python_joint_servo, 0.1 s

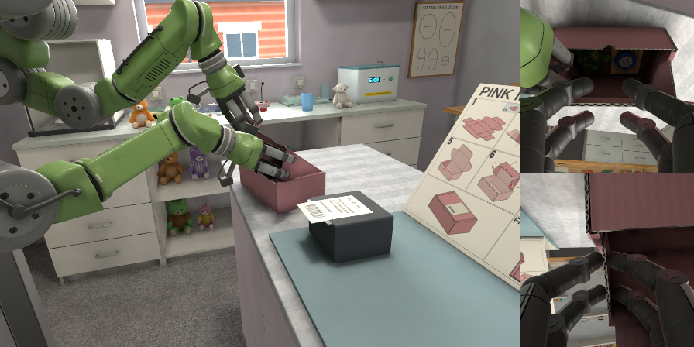R joints -32 -53 68 87 -21 -59 -30, 514 -68 964, 88 0 -47, 2 100 3, 2, tips 19 -10 146, 18 8 146, -18 10 146, -18 -8 146. L joints -31 -37 93 71 35 -132 -17, 466 27 1044, 43 0 -90, 1 100 0, 26, tips 19 21 146, 18 -21 147, -18 -21 146, -18 21 147. Torso joints 726. Base. Camera 167 -678 1208, 39 85 -35, 90 -44 -5
right.servo_j([-0.550, -0.924, 1.179, 1.521, -0.372, -1.028, -0.531])
right.gripper.move(0.002)
right.move_thumb(0.019, -0.010, 0.146)
right.move_index(0.018, 0.008, 0.146)
right.move_middle(-0.018, 0.010, 0.146)
right.move_ring(-0.018, -0.008, 0.146)
left.servo_j([-0.549, -0.637, 1.627, 1.232, 0.613, -2.305, -0.292])
left.gripper.move(0.026)
left.move_thumb(0.019, 0.021, 0.146)
left.move_index(0.018, -0.021, 0.147)
left.move_middle(-0.018, -0.021, 0.146)
left.move_ring(-0.018, 0.021, 0.147)
torso.move(0.726)
base.move(0.000, 0.000, 0.000)

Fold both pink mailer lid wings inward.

right.servo_j([-0.550, -0.924, 1.178, 1.521, -0.372, -1.026, -0.532])
right.gripper.move(0.008)
right.move_thumb(0.019, -0.014, 0.146)
right.move_index(0.018, 0.012, 0.146)
right.move_middle(-0.018, 0.014, 0.146)
right.move_ring(-0.018, -0.012, 0.146)
left.move_thumb(0.019, 0.021, 0.147)
left.move_index(0.018, -0.020, 0.147)
